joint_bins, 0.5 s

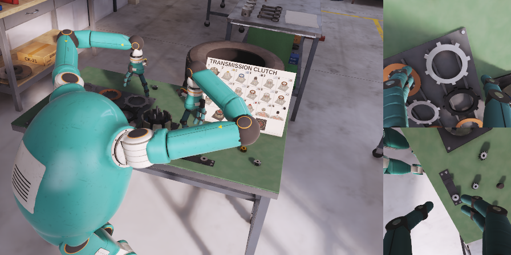R joints 114 71 -59 124 113 -100 75, 380 -152 170, 1 0 -100, 99 13 1, 52, tips 0 -35 145, 12 34 146, -12 35 147. L joints 104 91 -76 107 -77 87 -42, 472 341 83, 0 -1 -100, 13 -99 1, 126, tips 0 75 146, 12 -75 146, -12 -74 146. Torso joints 413. Base. Camera -438 -933 945, 59 57 -57, 73 -68 8

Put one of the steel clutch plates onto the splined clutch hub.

128 128 128 128 128 128 128 105 128 128 128 128 128 128 128 128 128 124 128 127 127 125 123 128 255 128 128 128 128 128 128 128 128 128 128 128 128 128
